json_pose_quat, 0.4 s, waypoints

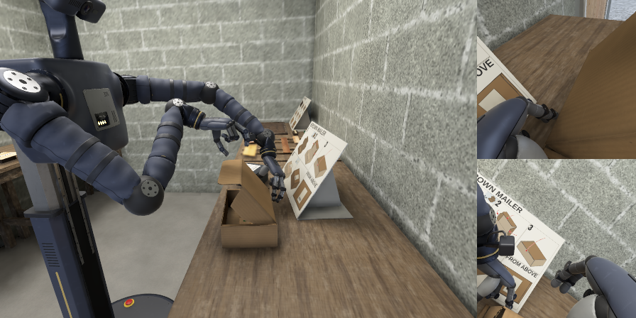R 497 88 255, 44 1 -90, 90 2 44, 60, tips 15 9 124, 24 84 126, 6 84 125, -10 40 66, -21 39 59. L 590 142 66, -39 -29 -88, -72 69 9, 96, tips 15 12 123, 23 -102 126, 6 -106 125, -10 -40 66, -21 -39 60. Base. Camera 591 -717 475, -10 95 -31, 99 9 -4
{"right": {"position": [0.497, 0.088, 0.255], "rotation": [0.156, 0.680, 0.698, 0.161], "gripper": 0.060, "thumb": [0.015, 0.009, 0.124], "index": [0.024, 0.084, 0.126], "middle": [0.006, 0.084, 0.125], "ring": [-0.010, 0.040, 0.066], "little": [-0.021, 0.039, 0.059]}, "left": {"position": [0.590, 0.142, 0.066], "rotation": [0.242, 0.392, -0.886, 0.055], "gripper": 0.096, "thumb": [0.015, 0.012, 0.123], "index": [0.023, -0.102, 0.126], "middle": [0.006, -0.106, 0.125], "ring": [-0.010, -0.040, 0.066], "little": [-0.021, -0.039, 0.060]}, "base": [0.000, 0.000, 0.000]}

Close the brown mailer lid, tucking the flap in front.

{"right": {"position": [0.495, 0.088, 0.231], "rotation": [0.168, 0.666, 0.705, 0.180], "gripper": 0.059, "thumb": [0.015, 0.010, 0.124], "index": [0.024, 0.085, 0.126], "middle": [0.006, 0.085, 0.126]}, "left": {"position": [0.583, 0.144, 0.066], "rotation": [0.241, 0.413, -0.876, 0.060], "index": [0.023, -0.106, 0.124]}}
